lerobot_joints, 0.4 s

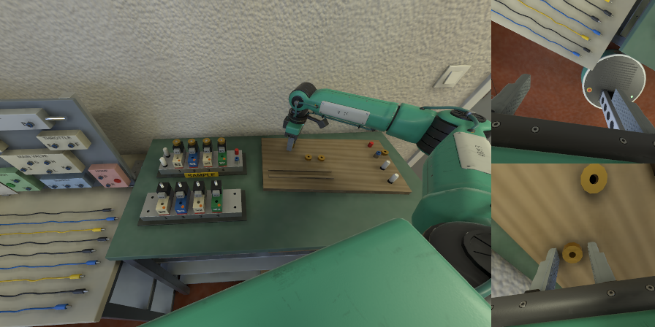R joints 74 60 -81 95 -99 86 -8, 594 -395 35, -1 -1 -100, -68 73 0, 39. L joints 7 99 17 123 111 -104 36, 382 448 290, 0 0 -100, 0 -100 0, 110. Torso joints 622. Base. Head -20 49. Camera 127 -27 560, 62 -23 -75, -34 -94 0
{"right_j1.pos": 73.6, "right_j2.pos": 60.3, "right_j3.pos": -80.7, "right_j4.pos": 95.4, "right_j5.pos": -98.7, "right_j6.pos": 86.2, "right_j7.pos": -8.2, "right_grip.pos": 36, "left_j1.pos": 6.9, "left_j2.pos": 98.8, "left_j3.pos": 16.6, "left_j4.pos": 123.0, "left_j5.pos": 110.7, "left_j6.pos": -104.3, "left_j7.pos": 36.5, "left_grip.pos": 100, "t1.pos": 622.1, "forward.pos": 0.0, "left.pos": 0.0, "turn_left.pos": 0.0, "pan.pos": -20.0, "tilt.pos": 48.7}

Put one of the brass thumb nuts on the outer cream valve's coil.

{"right_j1.pos": 73.6, "right_j2.pos": 60.2, "right_j3.pos": -80.6, "right_j4.pos": 95.2, "right_j5.pos": -98.7, "right_j6.pos": 86.3, "right_j7.pos": -8.3, "right_grip.pos": 0, "left_j1.pos": 6.9, "left_j2.pos": 98.8, "left_j3.pos": 16.6, "left_j4.pos": 123.0, "left_j5.pos": 110.7, "left_j6.pos": -104.3, "left_j7.pos": 36.5, "left_grip.pos": 100, "t1.pos": 622.1, "forward.pos": 0.0, "left.pos": 0.1, "turn_left.pos": 0.0, "pan.pos": -20.0, "tilt.pos": 48.7}
